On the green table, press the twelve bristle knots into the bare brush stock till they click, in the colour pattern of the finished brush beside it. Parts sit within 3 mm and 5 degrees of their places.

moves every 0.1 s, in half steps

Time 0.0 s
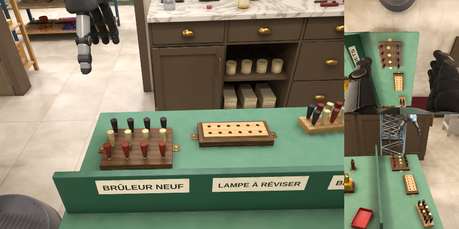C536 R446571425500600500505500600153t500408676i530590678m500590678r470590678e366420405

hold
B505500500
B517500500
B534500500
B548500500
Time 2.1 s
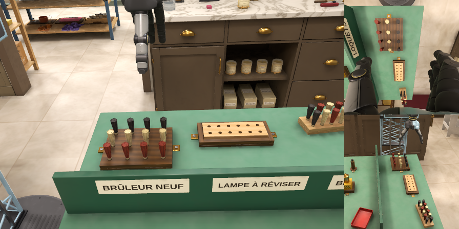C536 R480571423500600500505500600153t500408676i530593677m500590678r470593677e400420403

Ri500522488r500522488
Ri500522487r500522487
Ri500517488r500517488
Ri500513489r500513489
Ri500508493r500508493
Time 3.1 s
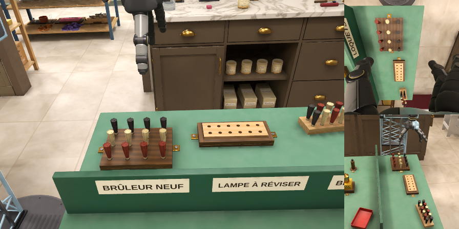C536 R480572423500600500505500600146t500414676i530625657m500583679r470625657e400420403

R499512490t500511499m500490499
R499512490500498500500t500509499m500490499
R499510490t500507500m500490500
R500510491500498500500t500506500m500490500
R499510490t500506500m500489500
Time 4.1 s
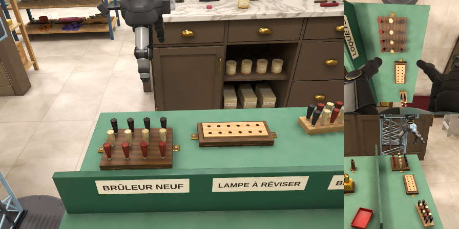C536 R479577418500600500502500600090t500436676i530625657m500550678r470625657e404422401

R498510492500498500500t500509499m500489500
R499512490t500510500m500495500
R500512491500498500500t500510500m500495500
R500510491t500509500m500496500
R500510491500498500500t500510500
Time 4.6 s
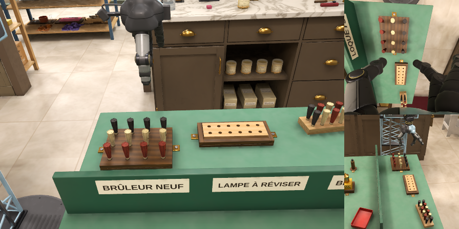C536 R479580416500600500500500600068t500449676i530625657m500540678r470625657e405424400

R498508492t500511500
R499508493t500503500i500499501m500493499r500499501
Rt500511498i500495505m500480495r500495505
Rt500502500i500500501m500501500r500500501
Rt500503500i500501499m500506501r500501499
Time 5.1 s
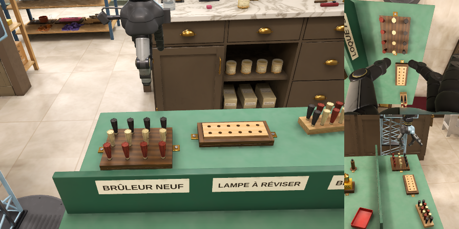C536 R479581415500600500500500600049t500459675i530623658m500531676r470623658e406424399

hold
Ri500502498r500502498
R503514502501504498500t500503500m500496500
R510538503503512499500t500506500i500503497m500491500r500503497
R517568507505524498500t500509500m500489500
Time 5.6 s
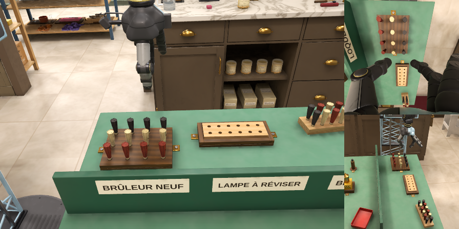C536 R480586416500600501505499600047t500462676i530622660m500532678r470622660e408426399

R525592509505534498500t500511500m500490500
R525606512506538497500t500510500m500496500
R525612512507540495500t500505500m500497500
R523600508507536495500t500501500m500499500
R516580504506528497500t500502499i500501499m500495499r500501499
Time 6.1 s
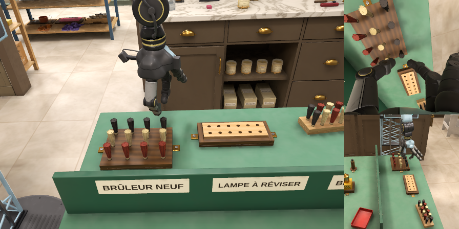C536 R487611418503600506536493593030t500472676i530621660m500525678r470621660e426441401

R507550504504518498500t500501500i500504497m500500501r500504497
R502524501t500502500i500503497m500498500r500503497
R500504500501502498500t500503500i500501499m500498500r500501499
Rt500499500i500502498m500499500r500502498
Rt500500501m500501500
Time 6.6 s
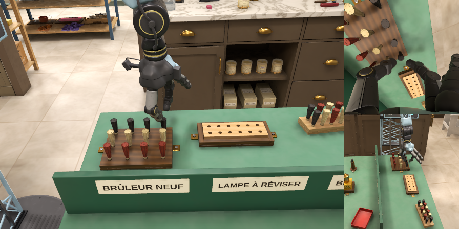C536 R487616419504600508541491591026t500474676i530623658m500522678r470623658e430446400

R500502500
R501518503
R501536503
R501542503t500500499
R500534500
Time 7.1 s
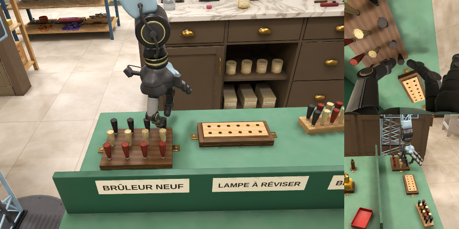C536 R488622419504600508541491591027t500474676i530624657m500524678r470624657e434450401

R500518500
hold
hold
hold
Rt500503500m500497500
Rt500504500m500496500
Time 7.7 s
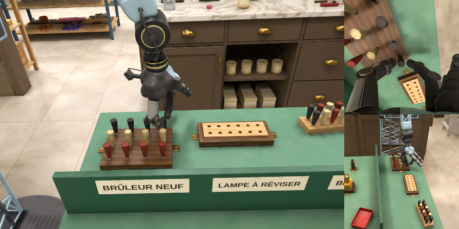C536 R488624419504600508541491591025t500474675i530624657m500523678r470624657e435451401

Rm500496500
Rt500504500m500496500
Rt500504500m500496500
Rt500501500m500501500
Rt500502500i500497502m500496499r500497502
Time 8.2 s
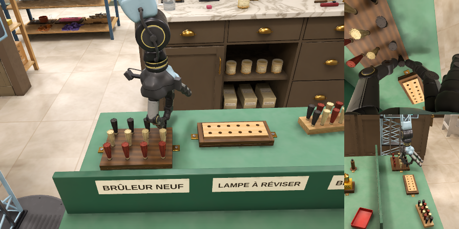C536 R488624419504600508541491591018t500479676i530624657m500519678r470624657e435451401

Ri500493506r500493506
R500490500i500493506r500493506
R500472500t500502499i500494505m500496499r500494505
R512460500t500503499i500493505r500493505
R534458496500496500500
